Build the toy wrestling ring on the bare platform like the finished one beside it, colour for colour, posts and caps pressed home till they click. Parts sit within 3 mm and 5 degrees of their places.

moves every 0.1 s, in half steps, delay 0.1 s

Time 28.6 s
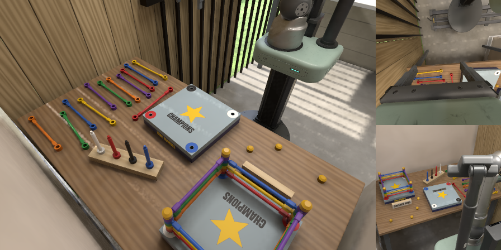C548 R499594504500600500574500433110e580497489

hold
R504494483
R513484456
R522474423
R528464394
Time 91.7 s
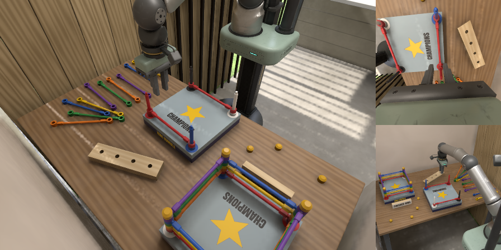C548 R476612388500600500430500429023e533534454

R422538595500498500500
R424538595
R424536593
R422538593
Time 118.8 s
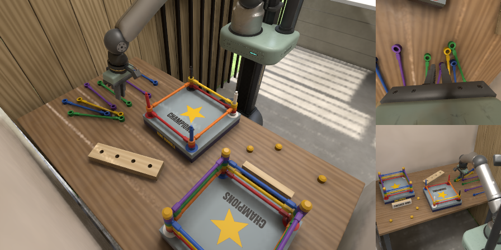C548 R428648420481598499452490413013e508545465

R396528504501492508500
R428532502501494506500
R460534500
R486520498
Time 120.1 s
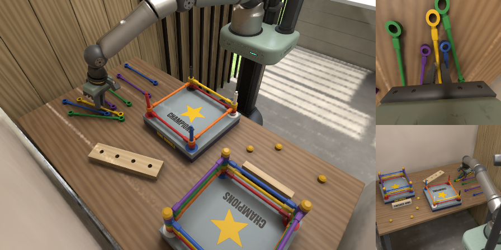C548 R406660421476597498457488410013e493573467

hold
hold
R500500500500500500486
hold
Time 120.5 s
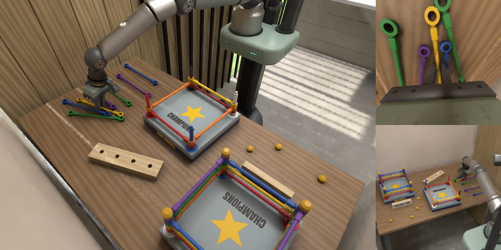C548 R406662421476597498457488410013e493575467

hold
hold
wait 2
R500472500
R500438500
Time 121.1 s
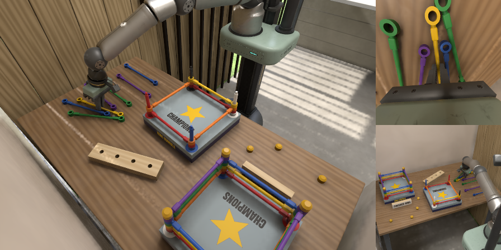C548 R406662421476597498457488410007e493575467

R502402498
R508384497
R527384487500504498500
R553400472500506498500
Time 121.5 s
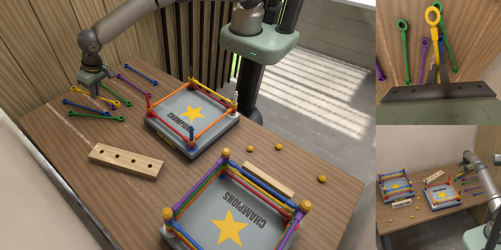C548 R406643421476597498457488410007e495563468

R581430453500510500500
R600456445500514500500
R610472439502514500500
R612478439502514500500
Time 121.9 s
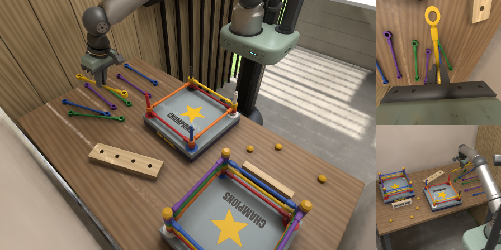C548 R423626412476597499451487414007e508546464

R612478437500516500500
R612478437500516500500
R612480439500514500500e562476477
R612478437500514500500
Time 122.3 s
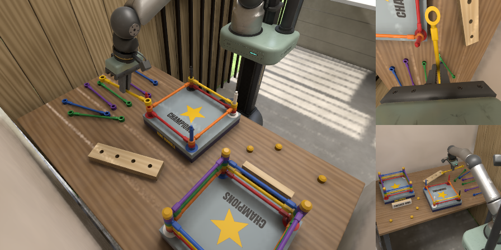C548 R448621398476597503441488420007e524538457

R612478437500514498500
R608480440500514500500
R591490452500512500500
R568502464502510500500
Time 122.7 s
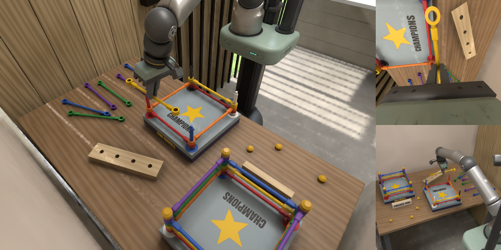C548 R472617385477597505433488427007e538535452

R534522480
R511536493
R500526500
hold
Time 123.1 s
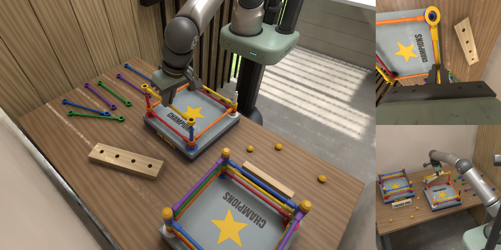C548 R482621380477597507429488430007e542537448

R500500500498500500500
hold
hold
R500508500
